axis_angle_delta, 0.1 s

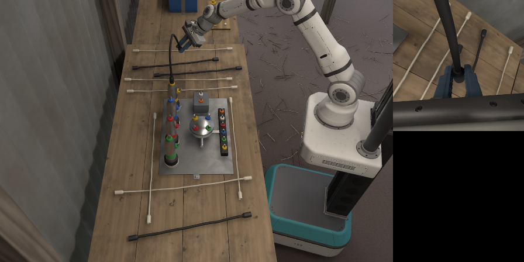R 779 -136 1028, 61 23 -76, 69 -63 37, 17. Base. Camera 337 1122 2057, 18 -61 -77, -96 -28 0

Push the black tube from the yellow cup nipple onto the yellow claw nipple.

position: -1.8 3.4 0.6; rotation: 0.37 0.67 -0.65 9.3; gripper: 0.0
base: 0.0 0.0 0.0
